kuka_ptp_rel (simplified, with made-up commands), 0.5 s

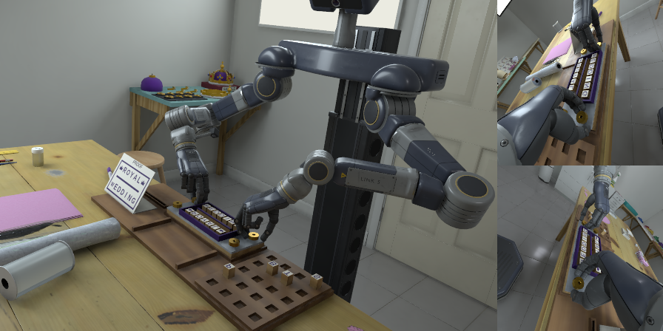R joints 68 58 -90 106 86 -69 -45, 402 -145 51, 1 5 -100, 22 97 5, 26, tips 14 27 124, 24 68 125, 7 68 125, -9 41 60, -22 40 54. L joints 65 66 -102 117 62 -51 1, 402 103 50, 3 -4 -100, -59 81 -6, 28, tips 16 -26 124, 24 -68 125, 7 -69 125, -10 -40 66, -22 -40 58. Torso joints 487. Base. Camera 1062 742 530, -66 -69 -32, -74 66 10

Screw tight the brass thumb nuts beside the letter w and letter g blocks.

R: PTP_REL {A1 -22.52, A2 7.22, A3 5.90, A4 -22.78, A5 16.34, A6 -25.51, A7 -44.49}
R: GRIP(20.4)
R: SET_thumb({thumb_x 1.2, thumb_y 5.2, thumb_z 0.0})
R: SET_index({index_x 0.0, index_y -5.1, index_z 0.0})
R: SET_middle({middle_x -0.1, middle_y -3.9, middle_z -0.1})
R: SET_ring({ring_x -0.7, ring_y 0.0, ring_z 6.6})
R: SET_little({little_x 0.8, little_y -1.0, little_z 5.0})
L: PTP_REL {A1 -13.57, A2 -23.95, A3 3.40, A4 7.10, A5 -52.10, A6 -41.13, A7 54.78}
L: GRIP(22.0)
L: SET_thumb({thumb_x -0.1, thumb_y -4.8, thumb_z 0.0})
L: SET_index({index_x 0.0, index_y 5.1, index_z 0.0})
L: SET_middle({middle_x -0.2, middle_y 5.0, middle_z 0.1})
L: SET_little({little_x 0.9, little_y 1.0, little_z 0.9})
